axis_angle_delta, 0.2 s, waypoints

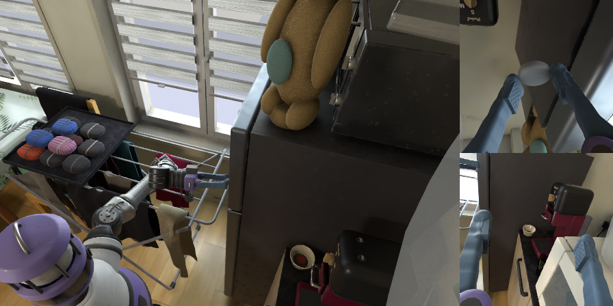R 381 -296 1486, 62 78 -8, 78 -62 -2, 100. L 463 277 1431, 99 -14 -2, 11 87 -47, 36. Camera 411 -286 2152, 9 69 -72, 100 -9 3

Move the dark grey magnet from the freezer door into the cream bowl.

right position: 0.0 0.0 0.0
left position: 3.2 -1.9 -3.8; rotation: 0.42 0.89 0.18 8.3; gripper: 3.2
